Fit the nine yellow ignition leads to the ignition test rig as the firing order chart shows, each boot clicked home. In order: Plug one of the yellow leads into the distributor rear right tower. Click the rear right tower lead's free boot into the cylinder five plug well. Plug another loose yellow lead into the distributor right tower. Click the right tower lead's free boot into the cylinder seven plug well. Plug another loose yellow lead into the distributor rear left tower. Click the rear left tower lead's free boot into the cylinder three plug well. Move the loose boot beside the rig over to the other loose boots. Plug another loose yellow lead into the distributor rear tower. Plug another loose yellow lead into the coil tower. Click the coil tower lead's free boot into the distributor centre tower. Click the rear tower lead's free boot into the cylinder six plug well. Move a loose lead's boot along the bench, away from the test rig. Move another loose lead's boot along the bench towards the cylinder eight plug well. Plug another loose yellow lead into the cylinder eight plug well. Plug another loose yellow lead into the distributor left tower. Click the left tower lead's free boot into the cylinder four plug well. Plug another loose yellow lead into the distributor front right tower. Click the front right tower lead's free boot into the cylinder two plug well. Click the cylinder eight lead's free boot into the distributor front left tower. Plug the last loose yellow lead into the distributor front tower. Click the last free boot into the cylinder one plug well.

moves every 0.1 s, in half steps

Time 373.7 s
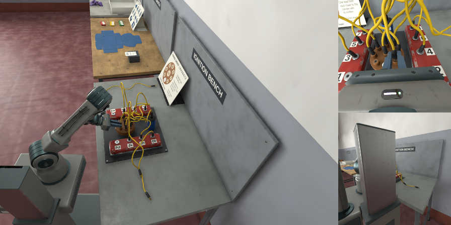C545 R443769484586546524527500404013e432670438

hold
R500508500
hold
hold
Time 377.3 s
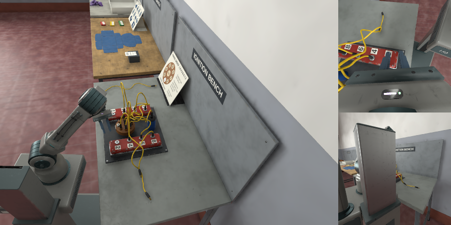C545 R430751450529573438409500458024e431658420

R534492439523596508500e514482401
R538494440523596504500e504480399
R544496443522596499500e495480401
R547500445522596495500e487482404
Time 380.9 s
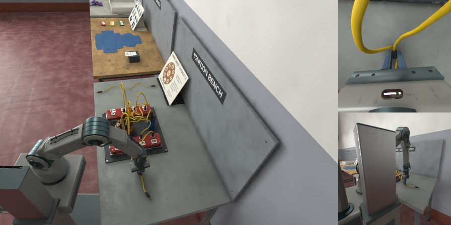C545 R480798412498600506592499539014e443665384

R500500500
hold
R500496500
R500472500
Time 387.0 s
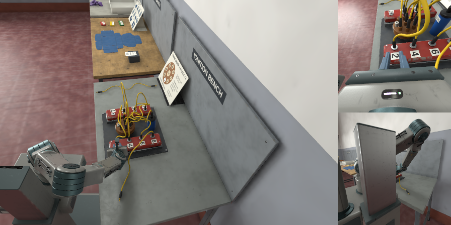C545 R443769442480555581597500524024e426671338

R521486391443514490500
R525498388434516490500
R525506386427516491500
R523508387426516493500e451424647
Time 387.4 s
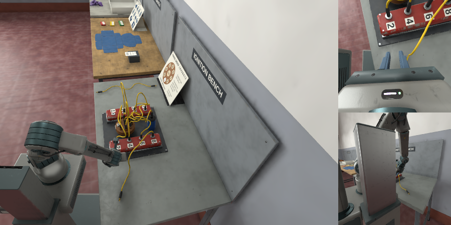C545 R448767414494589545599501511024e408643363

R522512398430516495500e474458620
R521516406434516496500e497482598
R521524411437516498500e524498583
R519532414438514500500e547514576
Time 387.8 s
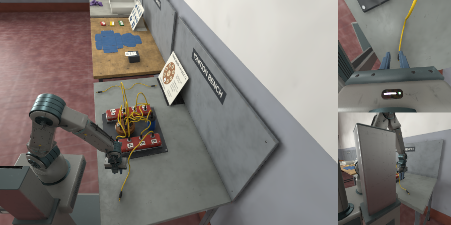C545 R452770393499600499600501499024e407637385

R518540418440512501500e565530575
R516556430446512502500e582546575
R511566446458510501500e589558571
R507566470476504500500
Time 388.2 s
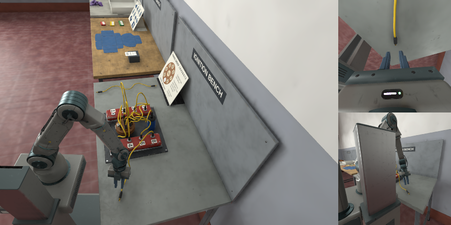C545 R456781378496593463599500489024e423646399

R500552489491500500500
R499528497
R500510500
hold
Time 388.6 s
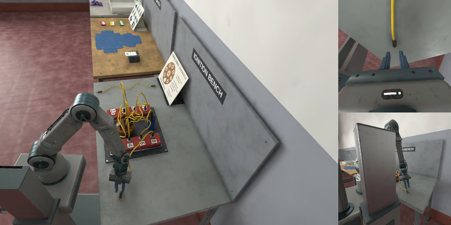C545 R456787377496591459599500489024e429652403

hold
R500522500
R499544497500502500500
R501548498
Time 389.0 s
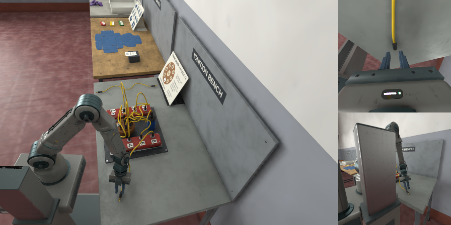C545 R456791377496591459599500489024e433655406

R501538498
R498530499
R500526500
R500516500
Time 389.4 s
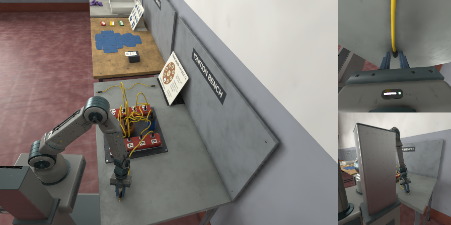C545 R456799376495591459599500488024e438662410

hold
hold
hold
R500500500499500502476
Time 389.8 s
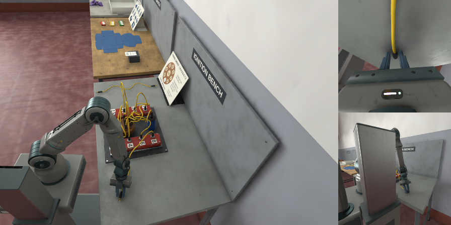C545 R456800376495591459599500488024e438662410

hold
hold
hold
R500494500
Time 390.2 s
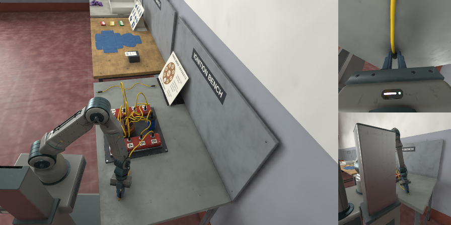C545 R456800376495591459599500488014e439662410

R502470501
R501442503501500498500
R500422511503504499500
R497414525507508499500
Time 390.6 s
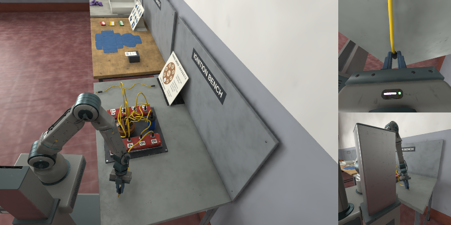C545 R456789377495591460599499487014e430653405

R495408544512512499500
R492404560516514499500e413438460
R486408575519514498500
R479416585521512497500
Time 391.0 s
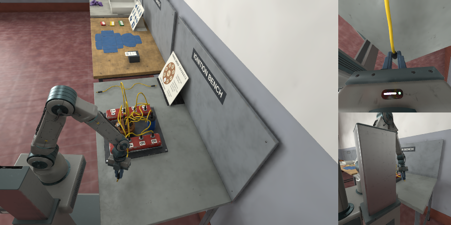C545 R454767392494596472597499477014e411639398

R471426597524510496500
R467432601524508496500
R464438602524506496500
R464442604525504494500
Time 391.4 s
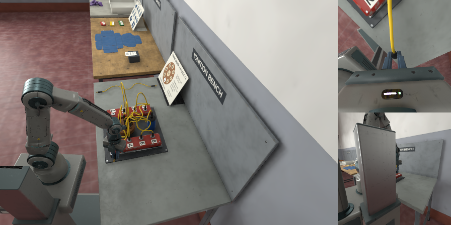C545 R446752414497599490596500471014e393632398

R463448606525506494500
R461456610525506494500
R461470614528508491500
R460488616531512490500
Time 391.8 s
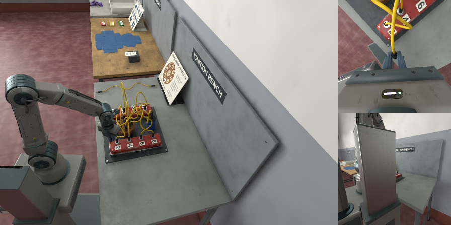C545 R438744437504600509594499466014e379630398

R460506618531514490500
R460522616532516488500
R462532617533516486500
R464534609531516485500
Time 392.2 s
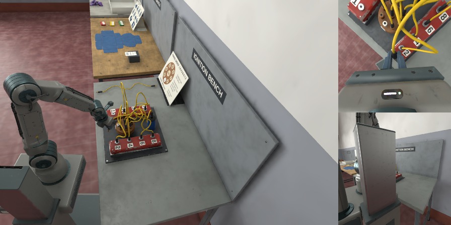C545 R431748459514595527590499457014e378630400

R474528581525512489500
R485518552516508494500
R491514540511506494500
R490514537511506494500
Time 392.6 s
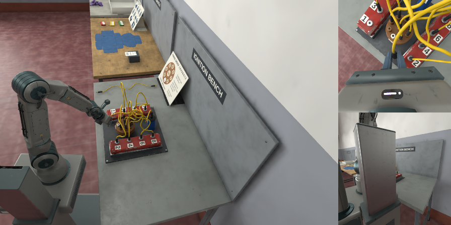C545 R427753474523589539587500450014e383631406

R491514535510506493500
R491512533510506493500
R495518540512510492500
R509530548519520487500
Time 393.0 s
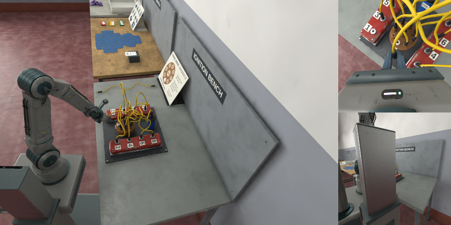C545 R425756480529585544584500445014e384633413

R516536556524526482500
R523538556525528478500
R532538554523526479500e544548592
R541536554519524482500e558554579
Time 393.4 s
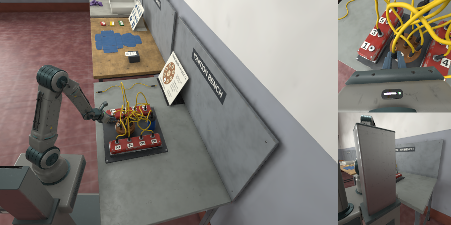C545 R432764494552570550570500428014e390641433

R547524548512516488500e555544549
R538512537e543528522
R522502519e526512505
R508500506e511504500
